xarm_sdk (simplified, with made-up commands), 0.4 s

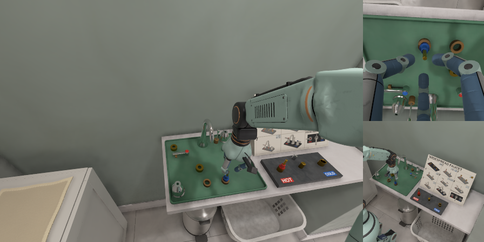R 361 -42 104, 0 0 -100, 46 89 0, 31, tips 0 -24 147, 21 12 147, -20 12 147. Base. Camera 59 196 604, 77 -12 -63, -16 -99 0
arm.set_servo_cartesian([361.0, -42.1, 104.4, 179.9, 0.2, 152.6])
arm.set_gripper_position(187)
arm.move_thumb(0.0, -23.7, 146.9)
arm.move_index(20.5, 11.7, 147.0)
arm.move_middle(-20.4, 12.1, 146.9)
base.move(0.0, 0.0, 0.0)

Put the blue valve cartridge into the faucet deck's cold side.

arm.set_servo_cartesian([359.8, -39.6, 54.7, 179.9, 0.1, 152.6])
arm.set_gripper_position(189)
arm.move_index(20.4, 11.6, 147.0)
arm.move_middle(-20.8, 11.8, 147.1)
base.move(-0.2, -0.3, 0.0)
